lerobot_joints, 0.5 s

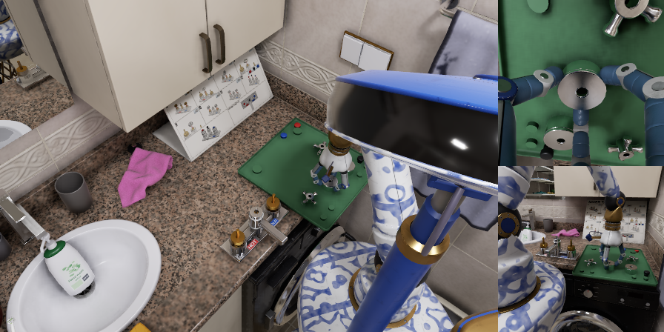R joints -18 28 -27 121 22 35 -43, 445 -28 31, 0 0 -100, 95 32 0, 42, tips 0 -28 146, 26 15 146, -25 15 146. Torso joints 569. Base. Camera -260 428 1071, 61 -17 -77, -26 -97 1
{"j1.pos": -18.4, "j2.pos": 28.4, "j3.pos": -26.5, "j4.pos": 121.4, "j5.pos": 22.0, "j6.pos": 34.5, "j7.pos": -42.6, "grip.pos": 30, "thumb_x.pos": 0.0, "thumb_y.pos": -28.3, "thumb_z.pos": 146.3, "index_x.pos": 25.5, "index_y.pos": 14.8, "index_z.pos": 146.2, "middle_x.pos": -25.5, "middle_y.pos": 14.7, "middle_z.pos": 146.0, "t1.pos": 568.7, "forward.pos": 0.0, "left.pos": 0.0, "turn_left.pos": 0.0}

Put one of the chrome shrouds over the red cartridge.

{"j1.pos": -25.5, "j2.pos": 20.1, "j3.pos": -27.4, "j4.pos": 123.7, "j5.pos": 14.7, "j6.pos": 38.9, "j7.pos": -40.2, "grip.pos": 19, "thumb_x.pos": 0.0, "thumb_y.pos": -15.4, "thumb_z.pos": 141.6, "index_x.pos": 9.5, "index_y.pos": 5.5, "index_z.pos": 139.7, "middle_x.pos": -10.6, "middle_y.pos": 5.8, "middle_z.pos": 140.0, "t1.pos": 568.7, "forward.pos": 0.0, "left.pos": 0.0, "turn_left.pos": 0.0}
